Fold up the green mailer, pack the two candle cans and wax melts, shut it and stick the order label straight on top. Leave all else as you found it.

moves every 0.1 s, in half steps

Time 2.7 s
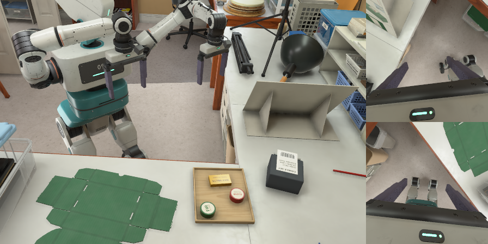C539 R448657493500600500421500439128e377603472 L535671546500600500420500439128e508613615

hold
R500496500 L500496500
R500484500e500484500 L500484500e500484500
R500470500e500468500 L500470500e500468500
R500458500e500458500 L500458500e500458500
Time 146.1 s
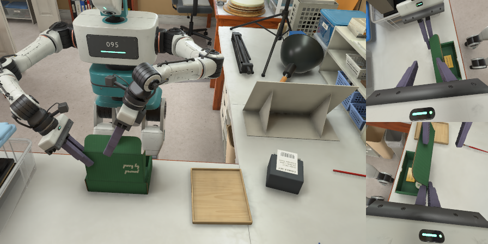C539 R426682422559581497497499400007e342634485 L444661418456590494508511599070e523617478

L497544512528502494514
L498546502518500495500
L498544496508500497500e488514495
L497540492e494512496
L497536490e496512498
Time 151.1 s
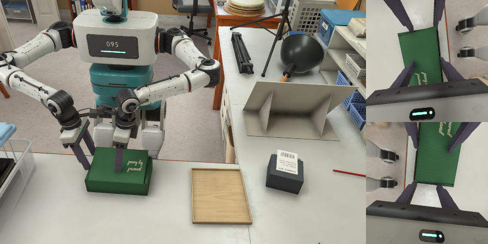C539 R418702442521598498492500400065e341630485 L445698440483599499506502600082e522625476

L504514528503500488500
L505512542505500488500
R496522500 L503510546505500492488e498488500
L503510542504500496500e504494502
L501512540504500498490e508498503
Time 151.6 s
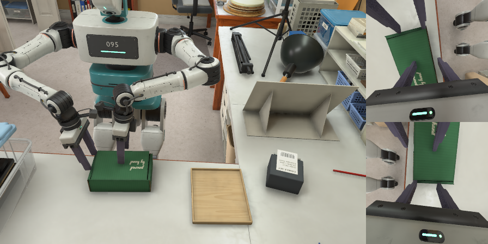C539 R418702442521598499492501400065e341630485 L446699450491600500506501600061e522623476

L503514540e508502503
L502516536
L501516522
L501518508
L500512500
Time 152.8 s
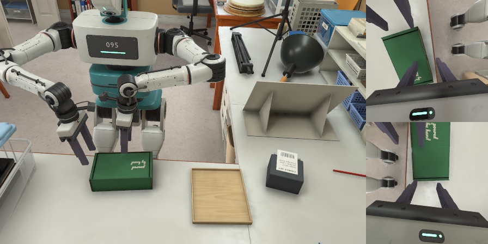C539 R416693441520598494488496401054e340625485 L450693456490599500505500600059e528621480

R467460456470522504500 L570450497501492512500e579484551
R467468454470522506500 L568452498501492512478
R465474454472522506500 L568452500501492510500
R465474454472522506500 L568452498501492510485
R465478454470522504500 L568452498501492510500
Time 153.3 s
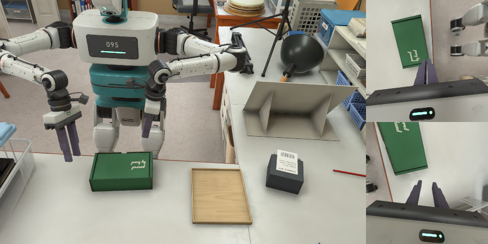C539 R407684428511593464469469410035e334618489 L469679455478598499497501600000e548618495

R467478454470522504500 L564456500501492508500
R465480456470524506500 L540472499500496506500
R465482456470524506500
R465484454470522506500
R465484454472522506500
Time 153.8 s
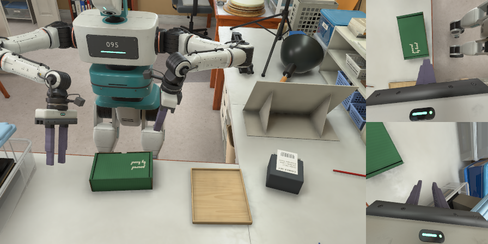C539 R397679416496579439453444431035e333617490 L478672455474596498494500600000e554619502

R467486456472522504500
R467486456470524504500
R465488456470524506500
R467488456470522506500
R465490454470522506500
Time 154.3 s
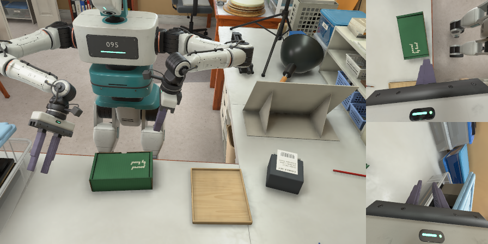C539 R388675404478559423444427460035e336620487 L478672455474597498494500600000e554619502

R465492456470522506500e525514486
R465494456470522506500e533514484
R467496456470524504500
R465504456470524504500
R467508460472520506500
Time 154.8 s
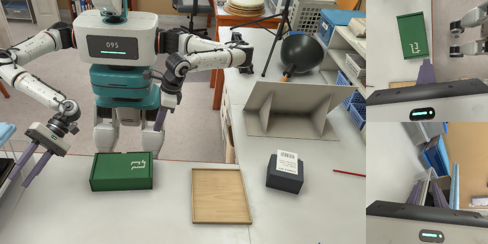C539 R378674391457535417443418495035e345626483 L478672455474597498494500600000e554619502

R480506475484512503500
hold
hold
hold
hold
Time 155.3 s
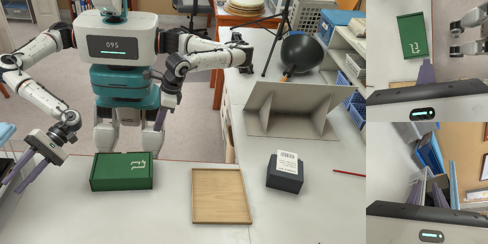C539 R376674388453528417444417504035e348629482 L478673455474597498494500600000e554619502

hold
R500500502 L500498502
R498498504
L500498502
R500500500
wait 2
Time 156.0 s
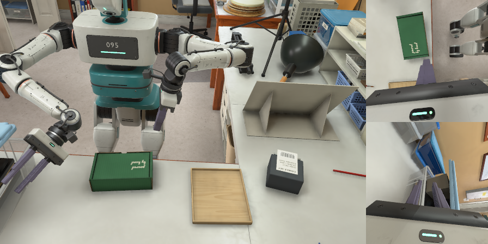C539 R376674389453528417444417504035e348629482 L478672456474597498494500600000e554619502

B500500502
B500500507
B500500514
B500500522
R502500500 B500500530
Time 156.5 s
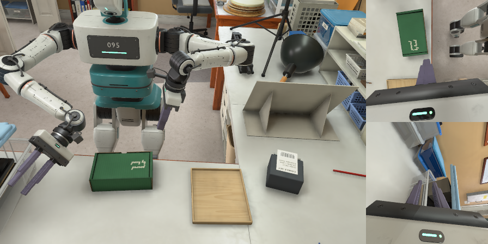C539 R381674387455529415444417502035e351629479 L481672457474597498491500600000e556619507

L502500500500498500500 B500500537
R502500500 Le500492502 B500500544
R502500500 B500500551
L500500502 B500500557
R502500500 B500500563
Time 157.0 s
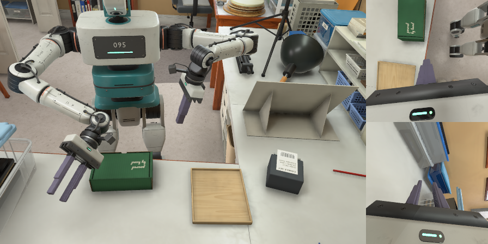C539 R416674380472529408444417491035e368629466 L500672468475597493472500596000e565618530

B500500568
B500500571
B500500575
R500500500 L502500501 B500500578
B500500580
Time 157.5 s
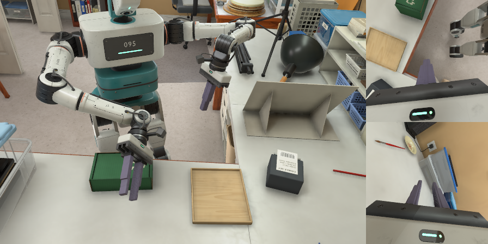C539 R467674383498529404449417477035e398629452 L525672491478597486446500584000e569618568

B500500581
B500500582
B500500582
B500500581
B500500579
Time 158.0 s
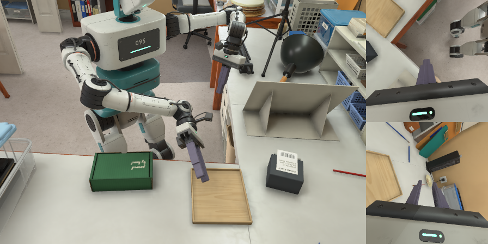C539 R522674402528529408459417462035e435629447 L543672523483596480423500564000e561618610

B500500576
B500500573
B500500569
B500500564
L499500498 B500500559
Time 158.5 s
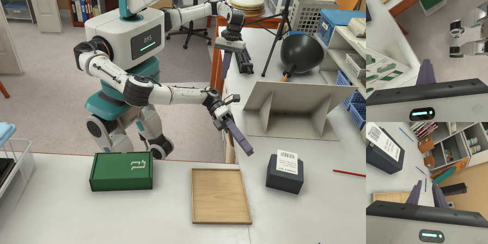C539 R563674433551529419470417452035e467629452 L550672554490596476409500540000e544618644

B500500553
B500500547
R499500498 B500500540
B500500533
R499500498 L499500498 B500500525
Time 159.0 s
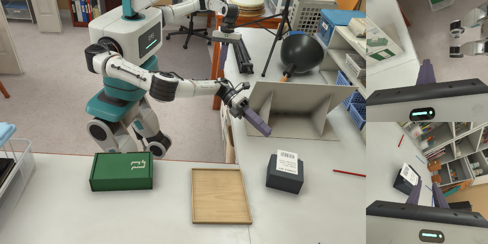C539 R583674457565528429479417448035e485629459 L550672574494596474403500524000e529618661

B500500517
R497500497 B500500509
hold
hold
hold
